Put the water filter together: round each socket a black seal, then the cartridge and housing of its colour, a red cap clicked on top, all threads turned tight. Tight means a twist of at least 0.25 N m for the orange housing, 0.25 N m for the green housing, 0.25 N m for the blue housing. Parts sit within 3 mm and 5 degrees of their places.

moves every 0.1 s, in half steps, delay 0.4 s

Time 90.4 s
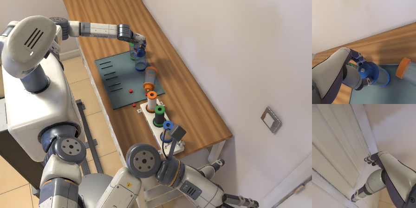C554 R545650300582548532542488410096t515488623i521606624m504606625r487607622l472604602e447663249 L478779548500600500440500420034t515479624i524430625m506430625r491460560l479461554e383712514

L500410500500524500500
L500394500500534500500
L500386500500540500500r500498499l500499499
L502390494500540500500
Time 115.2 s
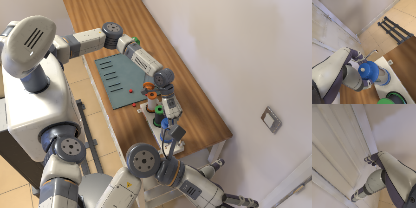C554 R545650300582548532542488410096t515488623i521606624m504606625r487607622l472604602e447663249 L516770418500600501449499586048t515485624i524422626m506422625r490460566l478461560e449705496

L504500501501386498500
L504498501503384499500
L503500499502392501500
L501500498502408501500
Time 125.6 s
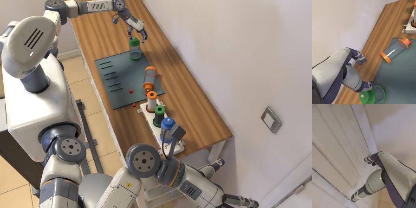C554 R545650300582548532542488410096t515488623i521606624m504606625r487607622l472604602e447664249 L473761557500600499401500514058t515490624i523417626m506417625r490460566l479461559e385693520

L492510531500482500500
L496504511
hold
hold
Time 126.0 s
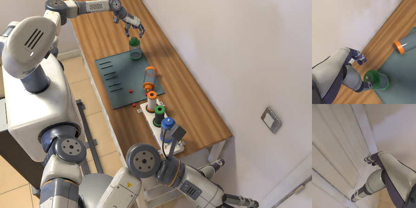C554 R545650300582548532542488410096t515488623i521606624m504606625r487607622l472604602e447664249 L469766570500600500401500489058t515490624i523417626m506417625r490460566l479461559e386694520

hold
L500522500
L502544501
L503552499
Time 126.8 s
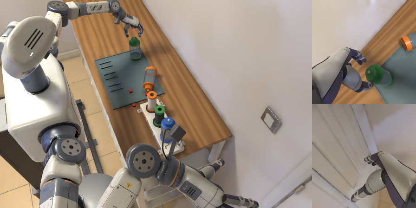C554 R545650300582548532542488410096t515488623i521606624m504606625r487607622l472604602e447664249 L469772572500600500401500486058t515490624i523417626m506417625r490460566l479461559e388697519

L500508500
hold
Lt500493500i500505500m500506501
Lt500487500i500511500m500512501
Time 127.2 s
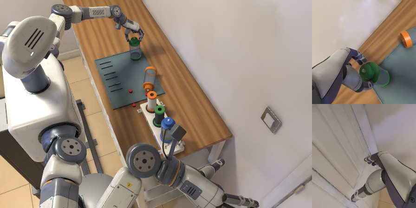C554 R545650300582548532542488410096t515488623i521606624m504606625r487607622l472604602e447664249 L469778571500600500401500486058t515490624i523417626m506417625r490460566l479461559e390700519

Lt500487500i500511500m500512500
Lt500490500i500511500
Lt500495499i500502499m500503499r500500499
Lt501484496i499506498m500507497r500500497l500500498
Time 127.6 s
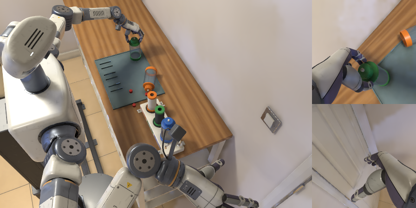C554 R545650300582548532542488410096t515488623i521606624m504606625r487607622l472604602e447664249 L469779572500600500401500486051t515486624i523420626m506420626r490460566l479461559e390700519

Lt502474492i499511497m500512496
L500500500i499512497m500512496r500500497l501500497
Lt502473491i498515496m500516495r500500497
Lt502473492r500500497l501499498
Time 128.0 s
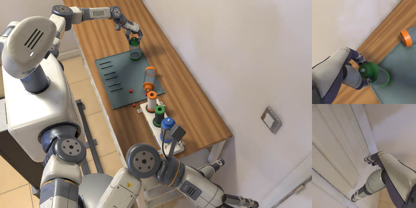C554 R545650300582548532542488410096t515488623i521606624m504606625r487607622l472604602e447664249 L469779571500600500401500486037t515479625i524428626m506428626r490460566l479461559e390700519

Lr500500497l500500498
hold
Lt503472491m499515495r500499497l500500498
hold
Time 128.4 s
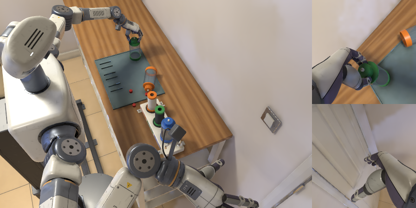C554 R545650300582548532542488410096t515488623i521606624m504606625r487607622l472604602e447664249 L469779571500600500401500486034t515477624i524428625m506428625r490460562l479461556e390700519

L501488498
L503468492r500499498l500499498
L509450472
L517444440500496500500
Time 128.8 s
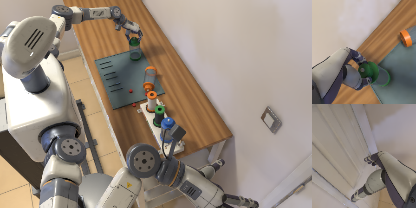C554 R545650300582548532542488410096t515488623i521606624m504606625r487607622l472604602e447664249 L469779571500600500401500486034t515478624i523429625m506429625r490459558l479460553e390700519

L525444411500494500500r499499499l500499499
L527446399500494500500
L528448396500494500500
L530448396498494499500
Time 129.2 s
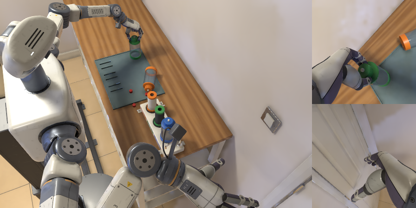C554 R545650300582548532542488410096t515488623i521606624m504606625r487607622l472604602e447664249 L470771566500600500401500485034t516477624i523428625m505429625r490458556l478459551e385695519

L531448399498494499500
L531446399498494499500e495480503
L529448398499494502500e502486501
L530446396499494502500
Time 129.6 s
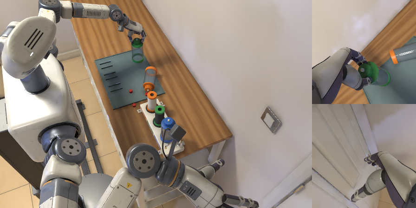C554 R545650300582548532542488410096t515488623i521606624m504606625r487607622l472604602e447664249 L476761546500600501402500481034t516477624i523428625m505429625r489458556l478458551e377689519

L530448396498494499500
L529448398498494499500
L529448398498494499500
L529448398500494500500
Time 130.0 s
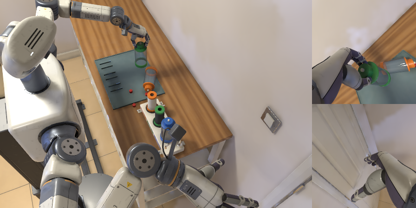C554 R545650300582548532542488410096t515488623i521606624m504606625r487607622l472604602e447664249 L482751526500600501403500477034t516477624i523428625m505429625r489458556l478458551e377687519

L530448396500494500500
L530448396499494502500t501472492m500514496r500499500e570498504
L531450394499494502500
L531456394500494500500
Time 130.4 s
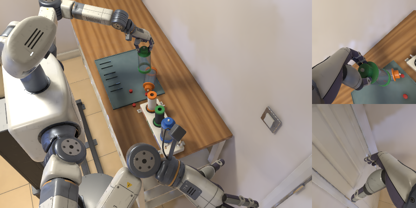C554 R545650300582548532542488410096t515488623i521606624m504606625r487607622l472604602e447664249 L488739504500600500404500473034t516477624i523428625m505429625r489458556l478458551e383687520

L531468392500494500500
L532482389500494500500
L533496387500494500500
L534502385498494499500e616506467
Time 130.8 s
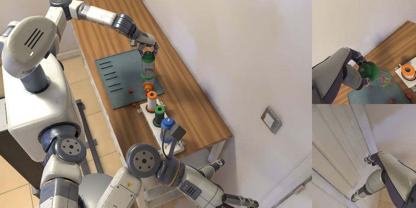C554 R545650300582548532542488410096t515488623i521606624m504606625r487607622l472604602e447664249 L494730483500600500405500469034t515478624i523429625m506429625r490457556l478458551e398687521

L533514387
L531526392500494500500
L526538401
L523536417500494500500
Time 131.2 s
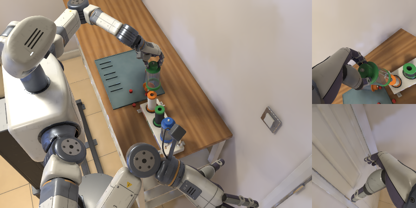C554 R545650300582548532542488410096t515488623i521606624m504606625r487607622l472604602e447664249 L501729461500600500406500465034t515478624i523429625m506429625r490457556l478458551e420690516

L516526444
L507514473
hold
hold
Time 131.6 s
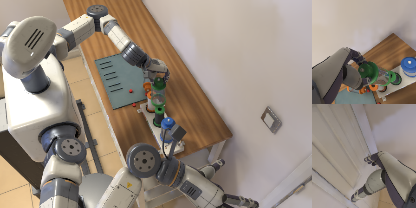C554 R545650300582548532542488410096t515488623i521606624m504606625r487607622l472604602e447664249 L506735444500600500408500462034t515477624i523429625m506429625r490457556l478458551e439694506

hold
hold
hold
L501514498504500501500
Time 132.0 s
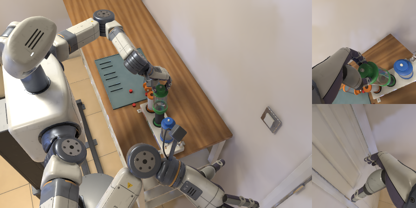C554 R545650300582548532542488410096t515488623i521606624m504606625r487607622l472604602e447664249 L506737441500600500408500461034t515477624i523429625m506429625r490457556l478458551e442696504

L499534497506500500500e506508494
L499560497506500500500e502522494
L500576500t503472491i499514497m500515495e496534494
L500588500e491544495
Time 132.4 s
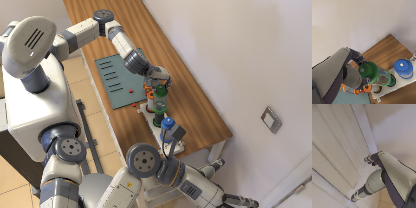C554 R545650300582548532542488410096t515488623i521606624m504606625r487607622l472604602e447664249 L507738441500600501408500461034t515477624i523429625m506429625r490457556l478458551e442696504

L500588500e491540495
L500576500
L500560500
L498542499
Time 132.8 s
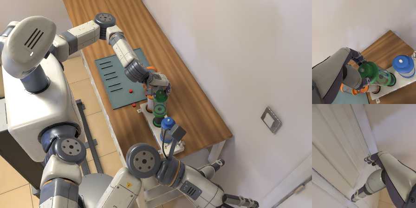C554 R545650300582548532542488410096t515488623i521606624m504606625r487607622l472604602e447664249 L506752441500600504408501461034t515477624i524429625m506429625r490457556l478458551e442702502

L498532499
L500524500
L500522500
L500514500
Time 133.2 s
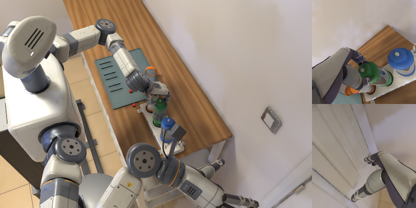C554 R545650300582548532542488410096t515488623i521606624m504606625r487607622l472604602e447664249 L506765441500600503408501461034t515477624i524429625m506428625r490457556l478458551e441708501

hold
hold
L500500500499532502500
L500500500499564502500e468466534
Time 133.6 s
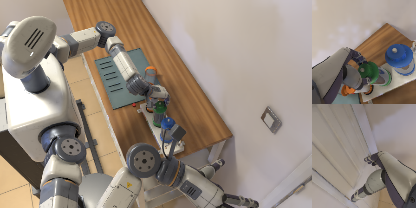C554 R545650300582548532542488410096t515488623i521606624m504606625r487607622l472604602e447664249 L506769441500600503408502461034t515477624i524429625m506429625r490457556l478458551e440710501

L498502499499594504500
L498502499501606504500e466438539
L499502497499602504500e482432528
L499502497499588504500
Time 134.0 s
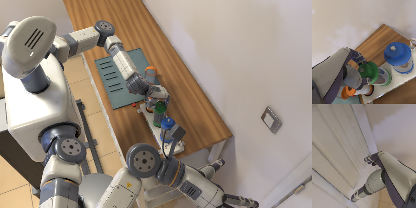C554 R545650300582548532542489410096t515488623i521606624m504606625r487607622l472604602e447664249 L506769441500600504402501480034t515477624i524429625m506429625r490457556l478458551e437707504

L499502497499578504500e513434504
L499502497501574504500
L498500499501568503500
L501500498501564503500e516502490
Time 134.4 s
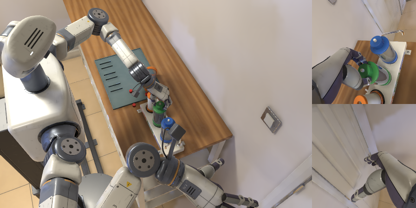C554 R545650300582548532542488410096t515488623i521606624m504606625r487607622l472604602e447664249 L506769441500600503414499551034t515478624i524429625m505429625r490457556l478458551e433695510

L501500498501568504500e509536490
L498500499501578504500
L499500497501588504500m500513496
L499500497501598504500
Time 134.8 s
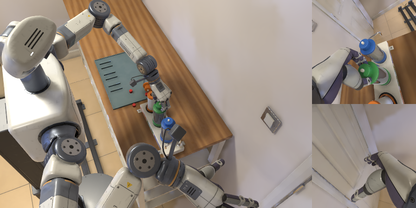C554 R545650300582548532542488410096t515488623i521606624m504606625r487607622l472604602e447664249 L507769441501600504440498580034t516478625i524429625m505429625r490457556l478458551e436688509

L499500497501610504500e569520443
L499500497503618503500
L499500497503620503500
L499500497503620503500e578496416
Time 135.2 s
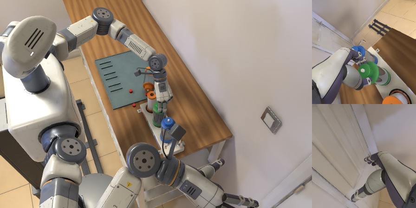C554 R545650300582548532542488410096t515488623i521606624m504606625r487607622l472604602e447664249 L506769441500600503502497600034t516478625i524429625m505430625r490457556l478458551e441697504

L499500497503620503500
L499498497503612503500
L499498497503600503500e547486433
L501498498504570501500
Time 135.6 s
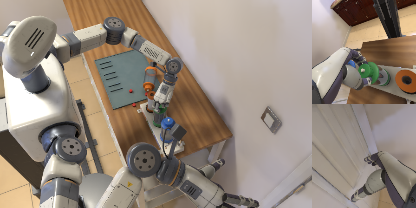C554 R545650300582548532542488410096t515488623i521606624m504606625r487607622l472604602e447664249 L506769441500600502566498575034t516479625i524430625m505430625r490457556l478458551e456699490

L501498498502534501500
L499498497503510499500t499470490m501511496
hold
hold
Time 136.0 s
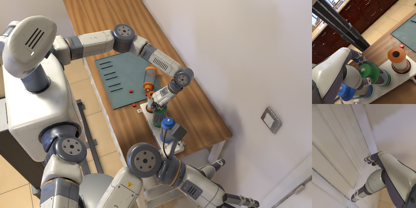C554 R545650300582548532542488410096t515488623i521606624m504606625r487607622l472604602e447663249 L506769441500600502598500519034t517479625i524429625m506430625r490457556l478458551e465697477

Lt499479495i498509498m500508498
Lt500494499i499503499m500503499
Lt501501500i500499500m500499500
Lt501503500i500497500m500497500
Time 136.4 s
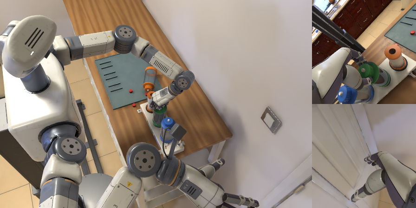C554 R545650300582548532542488410096t515488623i521606624m504606625r487607622l472604602e447663249 L506769441500600503599500515034t517479624i524429625m507430625r490457556l478458551e466697477

Lt500505500i500494500m500495500
Lt498504499i500494500m499495500r500500503l500501501
L501500503t498502499i500497500r500502506l501502505
L501500503500500500500t498499500r501504505l501501504
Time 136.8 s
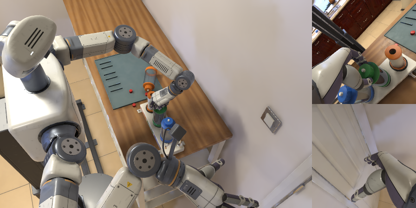C554 R545650300582548532542488410096t515488623i521606624m504606625r487607622l472604602e447663249 L506769440500600503599500515040t518483625i524427625m507428625r490457556l478458551e466696477

L501502503t499500500i500499500m500498500r500502505l501501506
L501502503496500501500r500501504
L501504504494494500500r500499503l500501504
L501502504496468501500r500500502l500500502
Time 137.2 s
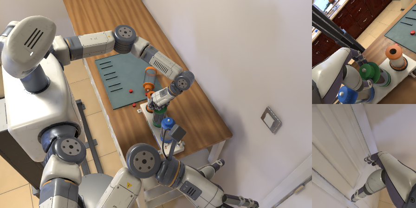C554 R545650300582548532542488410096t515488623i521606624m504606625r487607622l472604602e447663249 L506769441500600503599499515047t516485624i524423625m506423625r490460562l478460555e466696477

L499502502498438499500e478510535
L500500500498412499500
L499500502500398500500e448504569
L499500502500388500500
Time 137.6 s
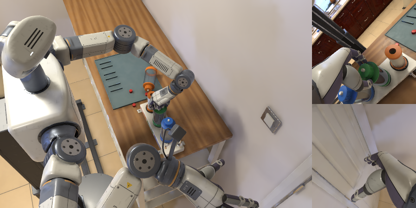C554 R545650300582548532542489410096t515488623i521606624m504606625r487607622l472604602e447663249 L507769441500600501596500527048t515485624i524422625m506422625r490460566l478461559e465697478

L500500500500388500500
L500500500499388497500e422500577
L500500500499390497500
L500500500501388498500e426476564
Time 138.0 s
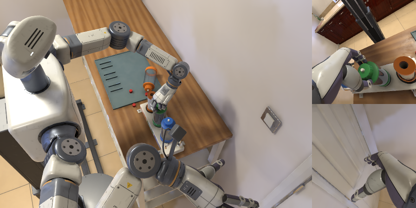C554 R545650300582548532542488410096t515488623i521606624m504606625r487607622l472604602e447664249 L507770441499600501565500576048t515485624i524422625m506422625r490460566l478461560e456699490

L498500499500392500500
L500498500499408497500e456454538
L500500500499426497500
L500500500500436500500
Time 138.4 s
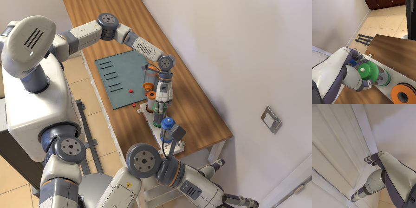C554 R545650300582548532542488410096t515488623i521606624m504606625r487607622l472604602e447664249 L507770441499600501485499599048t515485624i524422625m506422625r490460566l478461560e442698503

L501500498500438500500
L499500497500440500500e482504511
L499500497498440499500e472548510
L500502500500438500500e464582507
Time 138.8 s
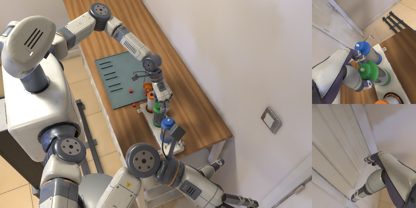C554 R545650300582548532542488410096t515488623i521606624m504606625r487607622l472604602e447664249 L506770441500600501439499579048t515485624i524422625m506422625r490460566l478461560e436689509

L501500503500424500500e466604495
L501500503500404500500
L503500503501390498500
L504500501503388499500
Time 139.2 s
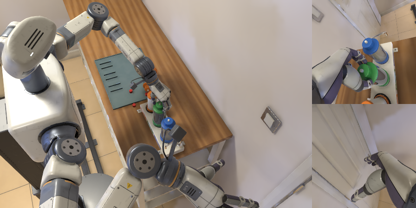C554 R545650300582548532542488410096t515488623i521606624m504606625r487607622l472604602e447664249 L506770441499600500412499548048t515485624i524422625m506422625r490460566l478461560e432695510

L503500499503398499500
L501500498502412501500
L501500498502442501500
L500500500502474501500
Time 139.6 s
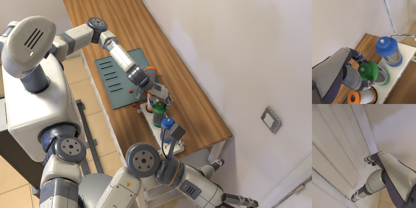C554 R545650300582548532542488410096t515488623i521606624m504606625r487607622l472604602e447664249 L506770441500600500401500488048t515485624i524422625m506422625r490460566l478461560e432712505

hold
Lt500496500i500504500m500503500
Lt500494500i500506500m500506500
Lt500490499i499504499m500504499r500500499l500500499
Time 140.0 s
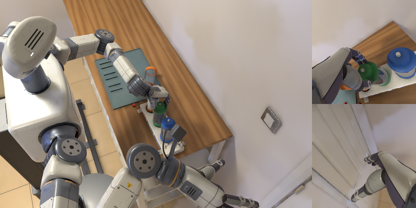C554 R545650300582548532542489410096t515488623i521606624m504606625r487607622l472604602e447664249 L507769441500600500415500447048t515485624i524422625m506422625r490460566l478461560e438719497

Lt500496500i500505500m500505500r500500501l501500500
Lt500502500i500499500m500504500
Lt500499500i500500501m500500501r500500501
Lt501487498i499505499m500504499r500500498l500500499
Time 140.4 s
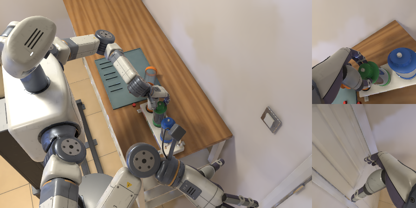C554 R545650300582548532542488410096t515488623i521606624m504606625r487607622l472604602e447664249 L506769441500600500415500447038t515479624i523427625m506427625r490460565l478461559e438719497

Lt501479495i499510498m500508497r500500497l500500497
L501502498500502500500t501484496i499507498m500507497r500500497
L500502500500524500500t501482496i499508498m500508497r500500497l501500497
L500500500500554500500t502481495i499509498m500509497r500500497
L500500500499584502500t502479495i499510498m500510497r500500497l501499498e456456551
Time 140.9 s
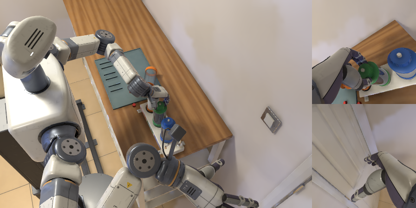C554 R545650300582548532542488410096t515488623i521606624m504606625r487607622l472604602e447664249 L506769441500600500415500448035t515478624i523428625m506428625r490460565l479461558e438719497

L500500500497602501500t502476494i499511498m500511497r500500497l500500498
L500500500498606499500t502475493i499512497m500512496l500500498
L499502497498602499500r500499497l500500498e482432534
L501502498500596500500i499513497l500499498
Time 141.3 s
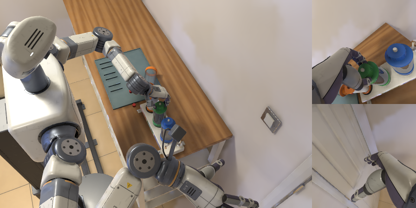C554 R545650300582548532542488410096t515488623i521606624m504606625r487607622l472604602e447664249 L506769441499600501403500476035t515478624i523428625m506428625r490460561l479461555e434715503

L501500498497586501500
L500500500498576499500
L500500500500574500500t502475492r499499499l500499499
L501500498500574500500
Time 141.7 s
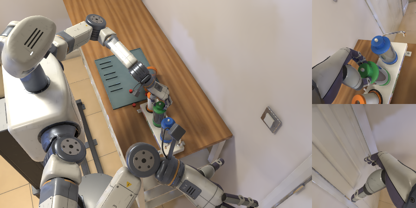C554 R545650300582548532542488410096t515488623i521606624m504606625r487607622l472604602e447664249 L506770441499600501410499544034t515477624i524428625m506428624r490460558l479460552e429702510

L501500498500574500500e529506482
L499500497498582499500r500498499
L499500497498596499500
L499500497499610502500e565518450
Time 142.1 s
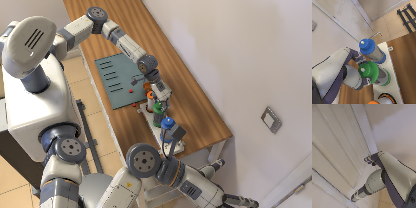C554 R545650300582548532542488410096t515488623i521606624m504606625r487607622l472604602e447664249 L507770441499600501443499582034t515477624i524428625m506429624r490459557l478459551e433697509

L499500497500614500500
L499498497500614500500
L499498497500614500500e578496424
L498498499500614500500
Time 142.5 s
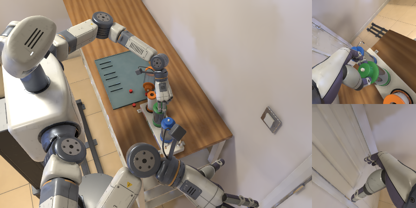C554 R545650300582548532542488410096t515488623i521606624m504606625r487607622l472604602e447664249 L507770441500600500511500599034t515477624i524428625m506428624r490457556l478459551e442701503

L498498499502614501500
L498498499502608501500e555484430
L498498499502596501500
L498498499502572501500
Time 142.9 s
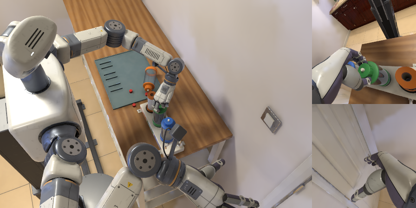C554 R545650300582548532542488410096t515488623i521606624m504606625r487607622l472604602e447664249 L507770441500600499571500571034t515477624i524428625m506429624r490457556l478459551e457701489

L497498501502540501500
hold
L497498501501502498500
hold
